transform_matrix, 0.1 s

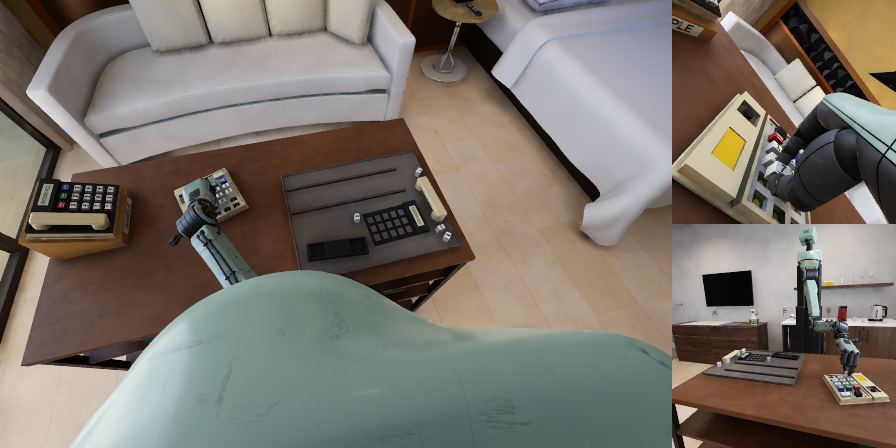R 728 185 855, 34 -16 -93, 93 21 31, 2, tips 20 41 148, 21 71 149, 8 54 76, -13 52 68. Base. Head -20 60. Camera 92 -23 1646, 46 -17 -87, -35 -94 0
matrix: -0.146 0.929 0.341 0.728 0.966 0.209 -0.155 0.185 -0.215 0.307 -0.927 0.855; gripper: 0.002; thumb: 0.020 0.041 0.148; index: 0.021 0.071 0.149; middle: 0.008 0.054 0.076; ring: -0.013 0.052 0.068
base: 0.000 0.000 0.000
head: -0.353 1.055

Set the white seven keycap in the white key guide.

matrix: -0.141 0.928 0.346 0.727 0.967 0.204 -0.153 0.185 -0.212 0.313 -0.926 0.854; gripper: 0.000; thumb: 0.020 0.051 0.145; index: 0.023 0.062 0.146; middle: 0.008 0.053 0.077; ring: -0.013 0.051 0.068
